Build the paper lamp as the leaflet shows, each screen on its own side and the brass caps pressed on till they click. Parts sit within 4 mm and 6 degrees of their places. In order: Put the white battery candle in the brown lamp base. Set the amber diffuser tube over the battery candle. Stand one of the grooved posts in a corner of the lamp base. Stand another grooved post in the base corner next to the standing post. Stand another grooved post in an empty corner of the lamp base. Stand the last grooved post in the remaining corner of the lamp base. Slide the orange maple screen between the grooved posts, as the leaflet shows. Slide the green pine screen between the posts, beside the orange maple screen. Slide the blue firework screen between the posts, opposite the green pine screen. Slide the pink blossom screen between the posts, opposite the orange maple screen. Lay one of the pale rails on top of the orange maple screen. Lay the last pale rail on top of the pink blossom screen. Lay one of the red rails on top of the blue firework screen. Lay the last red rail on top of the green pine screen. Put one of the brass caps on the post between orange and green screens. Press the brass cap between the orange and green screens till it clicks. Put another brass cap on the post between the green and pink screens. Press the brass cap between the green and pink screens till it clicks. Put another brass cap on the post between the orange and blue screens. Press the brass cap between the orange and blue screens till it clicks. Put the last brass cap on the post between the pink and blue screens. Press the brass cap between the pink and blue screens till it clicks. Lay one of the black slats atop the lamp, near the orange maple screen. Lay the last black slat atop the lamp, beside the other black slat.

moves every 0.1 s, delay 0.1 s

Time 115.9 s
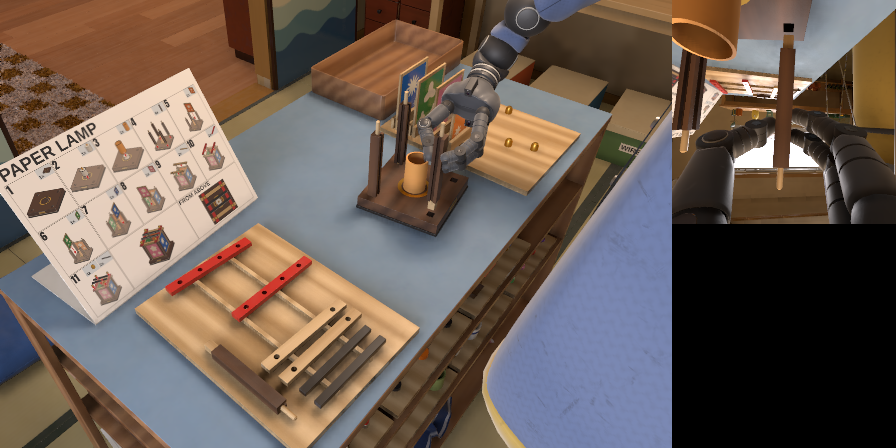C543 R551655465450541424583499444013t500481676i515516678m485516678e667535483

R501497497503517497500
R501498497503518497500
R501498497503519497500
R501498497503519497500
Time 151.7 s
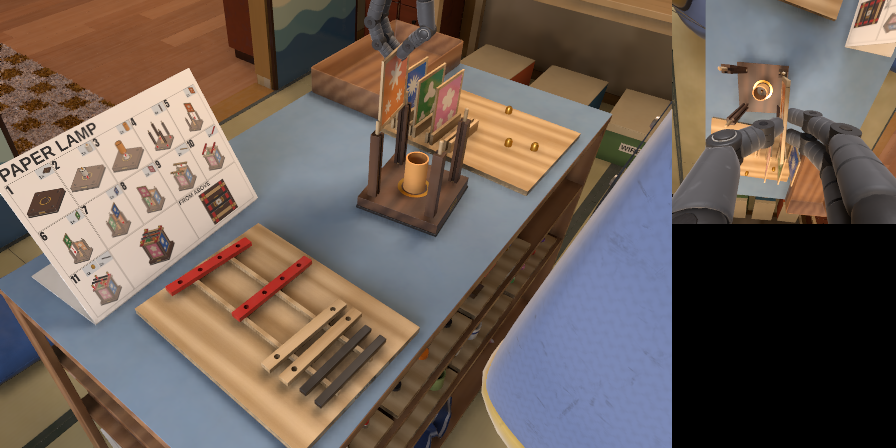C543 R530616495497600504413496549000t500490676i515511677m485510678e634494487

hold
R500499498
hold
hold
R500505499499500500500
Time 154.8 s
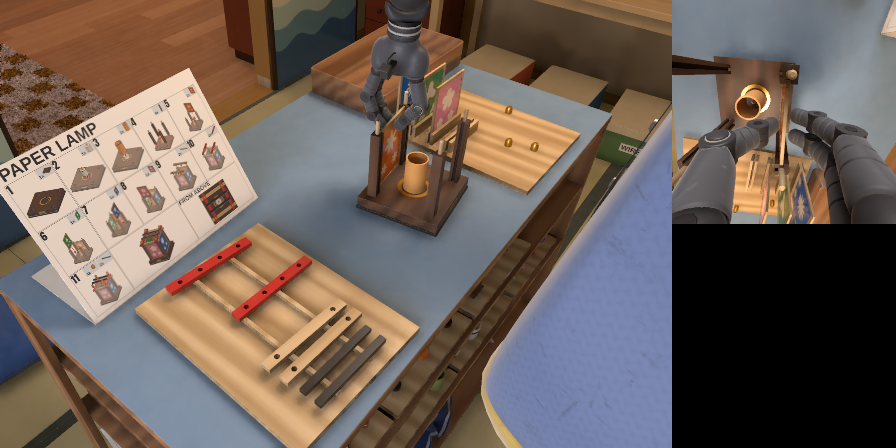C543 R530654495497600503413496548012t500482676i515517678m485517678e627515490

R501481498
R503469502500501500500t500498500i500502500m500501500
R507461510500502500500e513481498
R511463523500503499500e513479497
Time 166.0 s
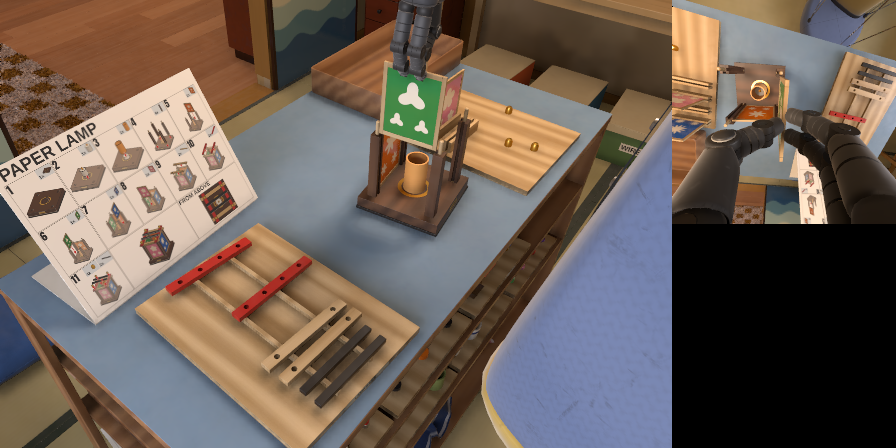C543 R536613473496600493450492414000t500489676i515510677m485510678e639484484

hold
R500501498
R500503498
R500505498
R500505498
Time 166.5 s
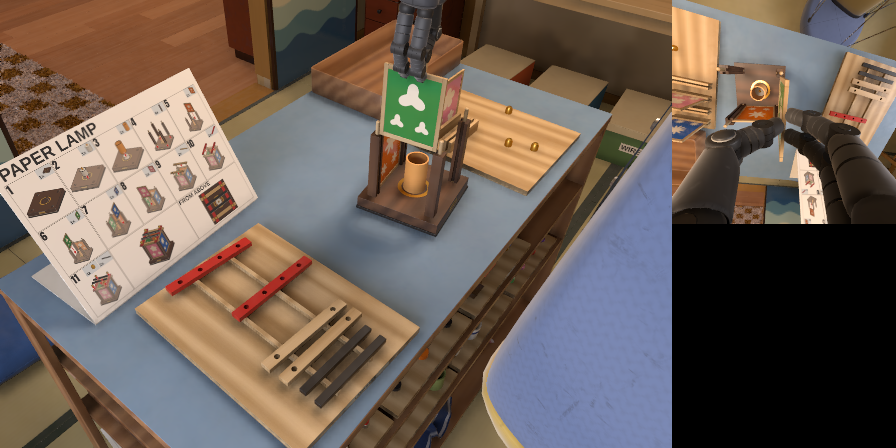C543 R536614473496600493450492414000t500489676i515510677m485510678e639485484

hold
hold
hold
R500505498501499500500e497503501
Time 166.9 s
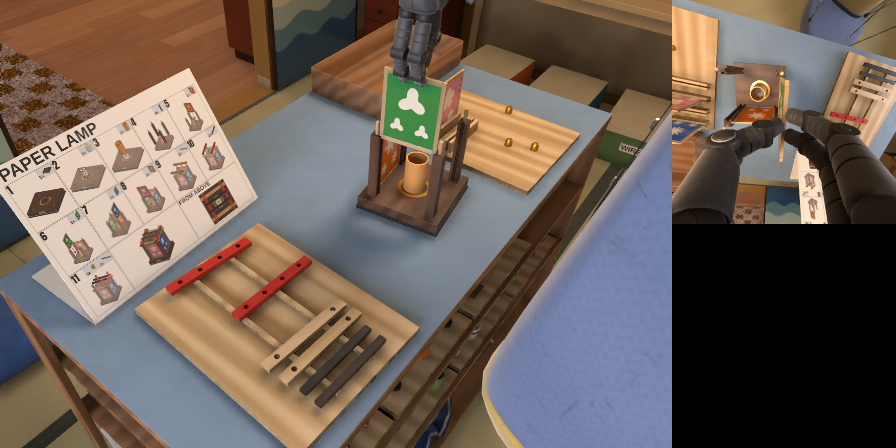C543 R536616473496600493450492414000t500489676i515510677m485510678e638486485

R500513498e494506502
R499523498e493513504
R499529499500500500500e493518505
R500532499
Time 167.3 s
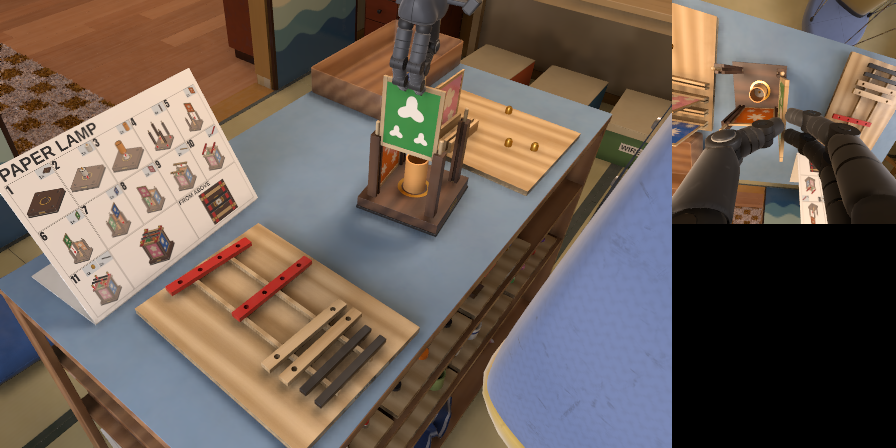C543 R536622473496600494451493413000t500489676i515510677m485510678e636488485

R500534499
R501535498
R500535498e501539507
R500533498
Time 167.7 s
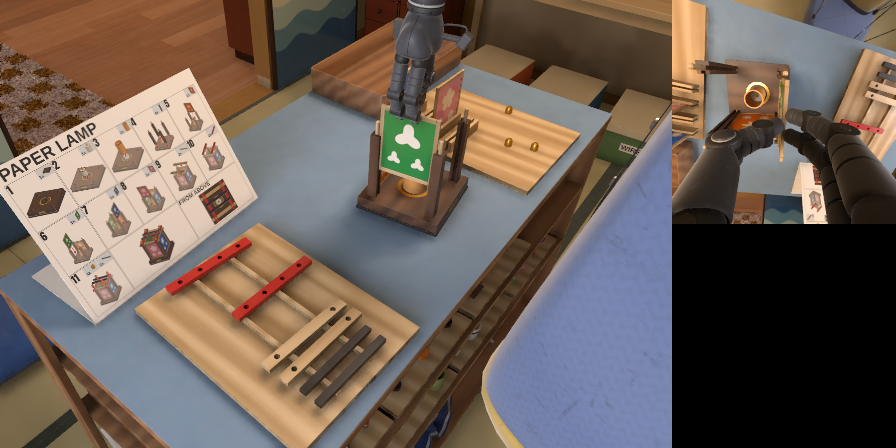C543 R536637473496600494451493413000t500489676i515510677m485510678e632497488

R500532498
R500525499
R499517499
R500507498
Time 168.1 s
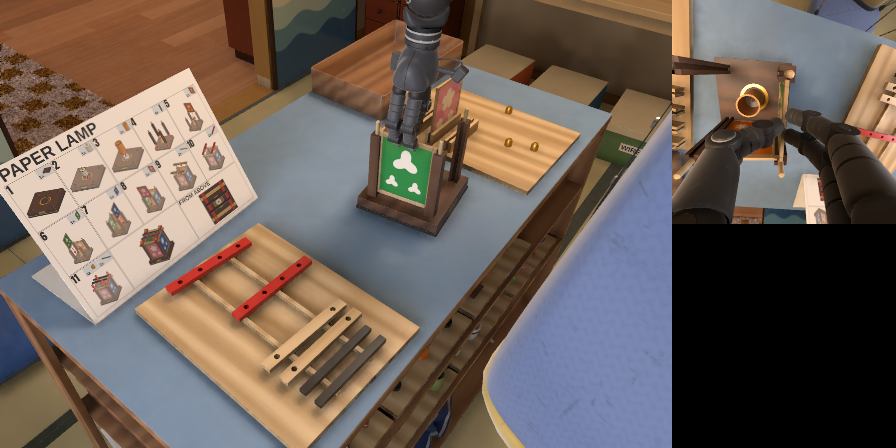C543 R536651473496600494451493413000t500489676i515510677m485510678e631509490

hold
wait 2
Rt500514494i500488495m500486494
Rt500499500i500499500m500499500
Rt500498500i500501500m500501500
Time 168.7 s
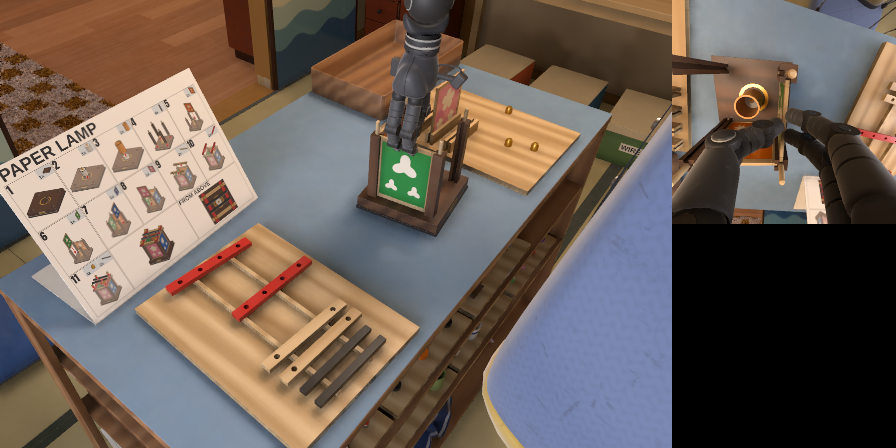C543 R536652473496600494451493413000t500488676i515510677m485510678e631510490

Rt500498500i500503500m500503500
Rt500498500i500504500m500504500
Rt500496500i500505500m500506500
Rt500495500i500504500
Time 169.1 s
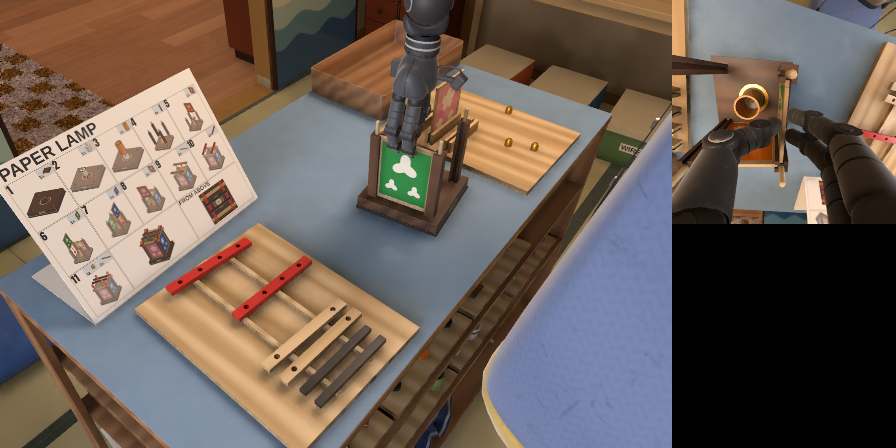C543 R536653473496600494451493413005t500486676i515513678m485513678e631511490

Rt500497500i500503500
hold
hold
R500493499
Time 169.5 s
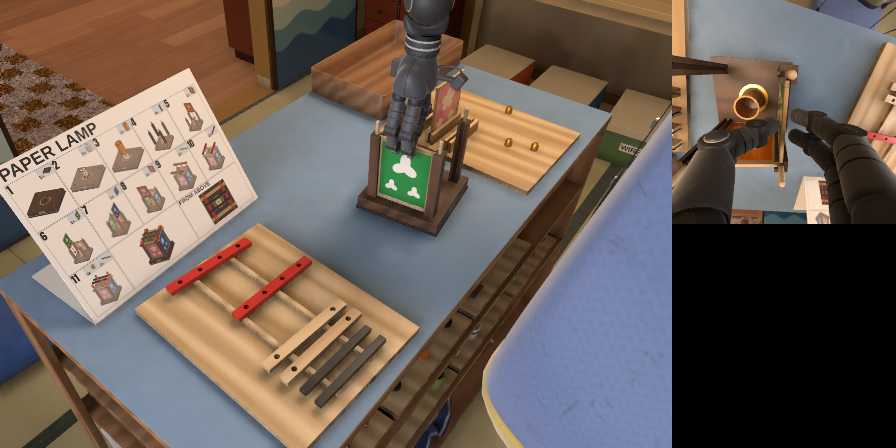C543 R536653473496600494451493413013t500481676i515517678m485517678e631510490

R500481499
R501471504500497500500t500499500i500501500m500501500e508483498
R502465511501491500500e509478497
R504468521501486500500i500501500m500501500e508479496
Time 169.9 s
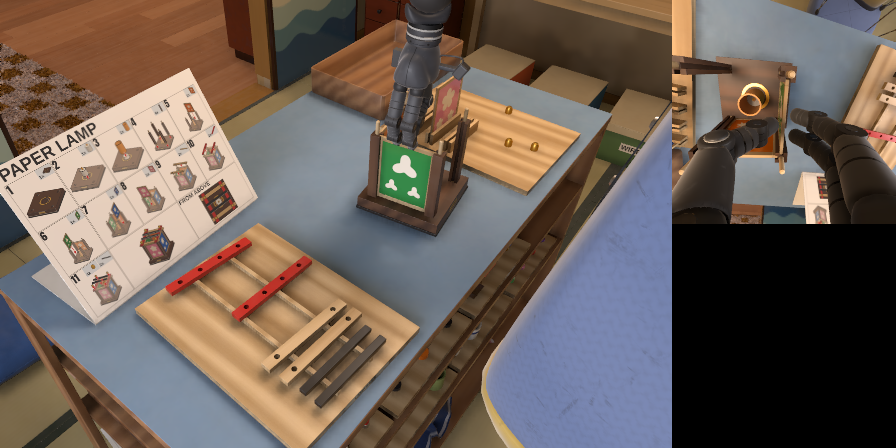C543 R536646474496600494453493412013t500481676i515517678m485517678e633506489

R505476530501483500500
R505483538502482500500
R505489542502481500500
R506494543502481499500e504507501
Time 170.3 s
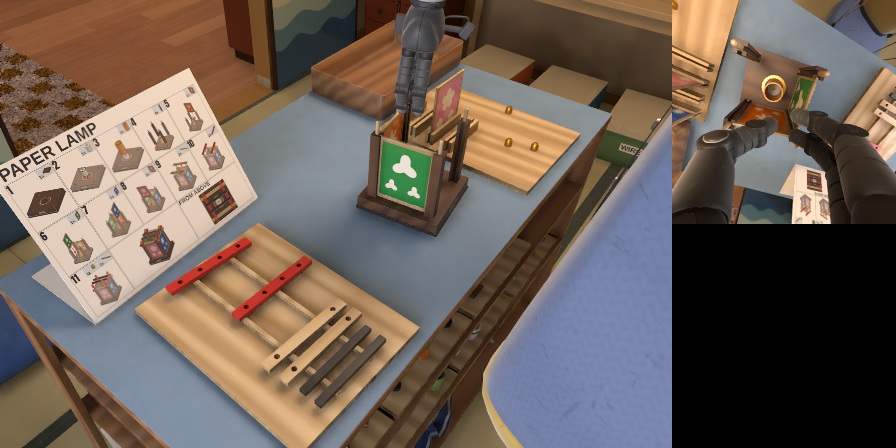C543 R538636486497600495474494404015t500481676i515518678m485518678e637499488

R506497543502481499500e503511502
R507499544502482500500e499505501
R507499546503482500500e495498500
R507501546503481500500e495506501
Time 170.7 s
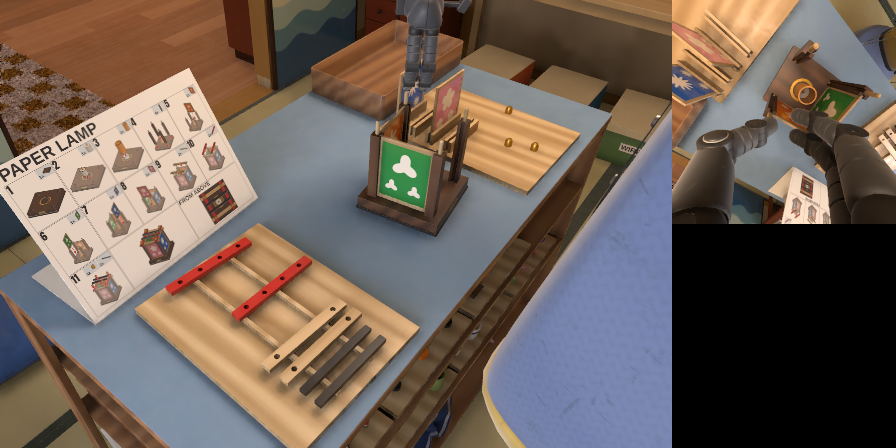C543 R541635506498600495502495400015t500481676i515518678m485518678e638500488

R506503545502481500500e495515503
R506505545502481500500
R506506546503481500500e488513503
R506507544503481500500e488517503
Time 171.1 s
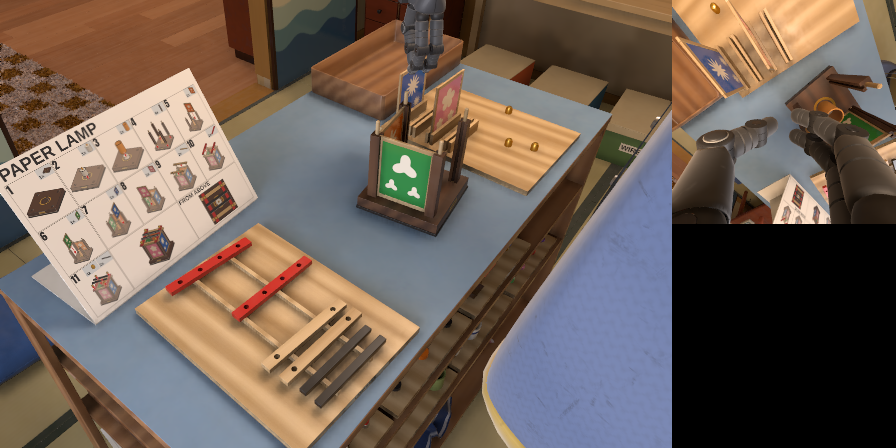C543 R544636526499600497530497405015t500481676i515518678m485518678e635503489

R506508543502482499500e483516503
R506509543502482499500e478514503
R505510541503481500500e479520503
R506512537503482500500e481519502
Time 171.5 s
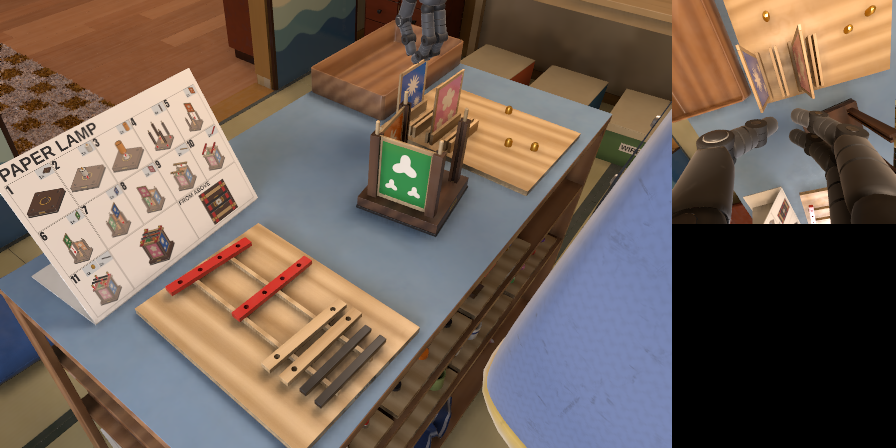C543 R547640546500600498555498416015t500481676i515518678m485518678e629508490

R506512532502483500500e480520502
R503510523502485500500e481518501
R501509513502489499500e486518501
R501507505502494499500
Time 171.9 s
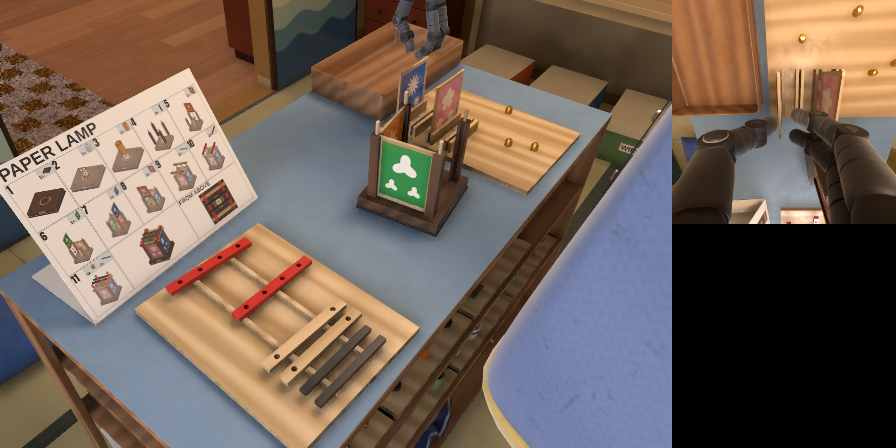C543 R549645560500600499574499433015t500481676i515518678m485518678e622514490

hold
hold
hold
hold
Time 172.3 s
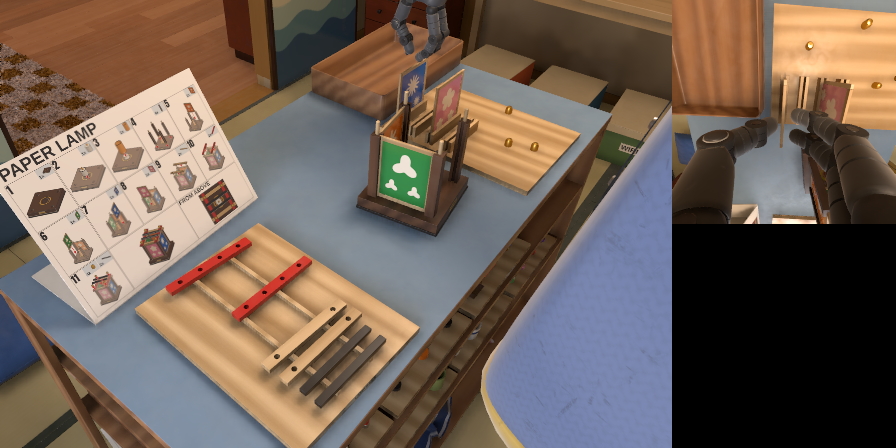C543 R549648562501600501578500437015t500481676i515518678m485518678e621517491

hold
R499507498500500501500
R498514498
R499516498
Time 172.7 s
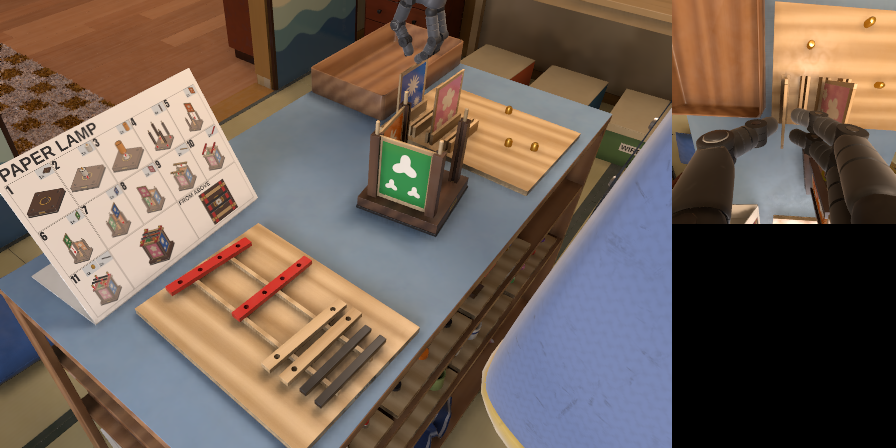C543 R549650562500600501577500437015t500481676i515518678m485518678e621517491

R499514498500499501500
R500512498
R501510498500500500500
R500505498
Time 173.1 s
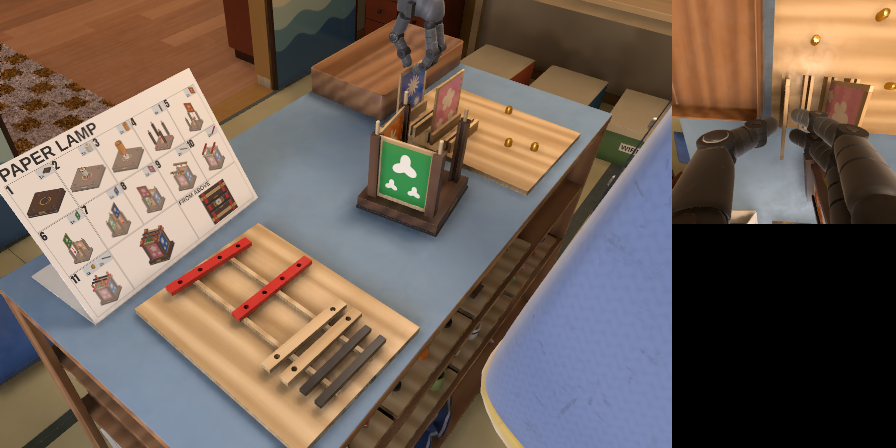C543 R549656562500600500578501437015t500481676i515518678m485518678e620522491

hold
hold
Rt500503500i500496500m500496500
Rt500504500m500495500
Ri500496500m500495500
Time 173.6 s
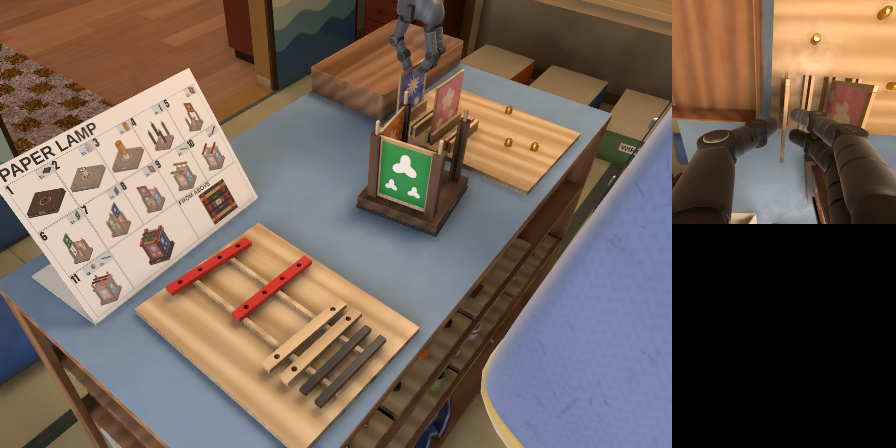C543 R549658562500600500578500437012t500482676i515517678m485517678e620523491

Rt500504500i500495500m500495500
Rt500504500m500495500
Rt500504500i500495500m500495500
Rt500499500i500495500m500498500
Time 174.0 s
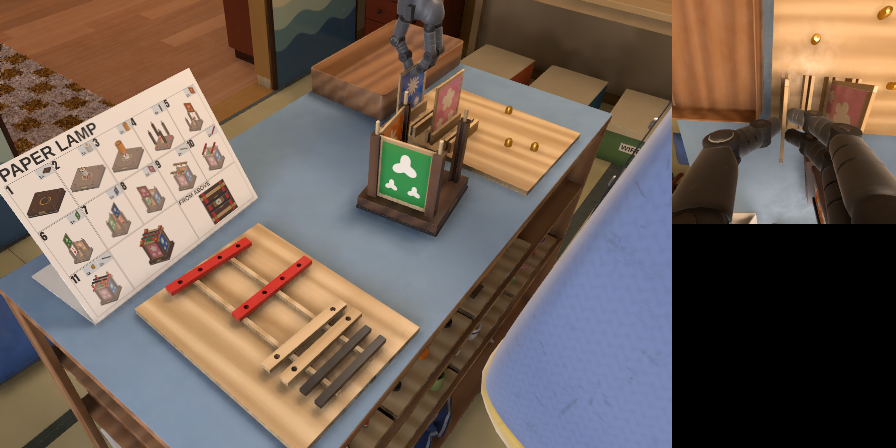C543 R549658562500600500578500437003t500486676i515512678m485511679e620523491

Rt500505498i500496498m500495498
Rt500517492i500488494m500487494
Rt500528485i500481490m500479489
R500497498t500529483i500479489m500477488
R500491498t500529484i500478489m500477488
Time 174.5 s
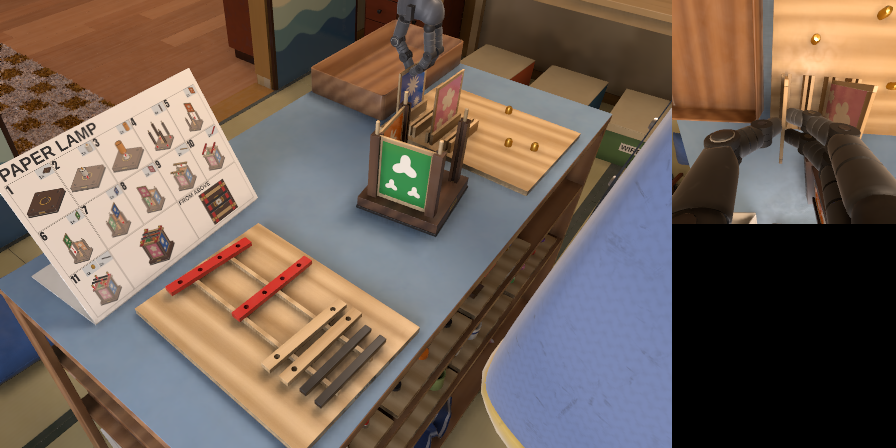C543 R549658562500600500578500437000t500488676i515510677m485509678e620523491

R500483499t500528484
R500476499
R499474498
R499477498
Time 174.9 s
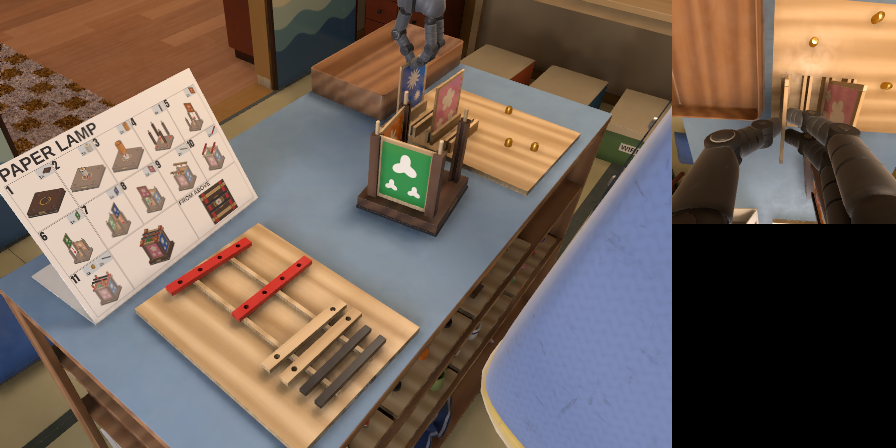C543 R549652562500600501578500437000t500488675i515510677m485509678e621520491

R500482498
R501490498
R500495499
hold
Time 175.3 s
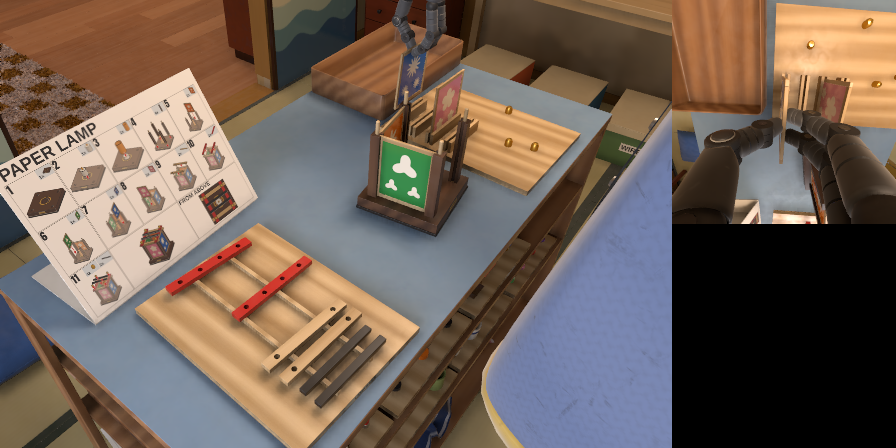C543 R549645562500600501578501437000t500489675i515510677m485509678e623516490

hold
hold
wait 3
R501497498
hold
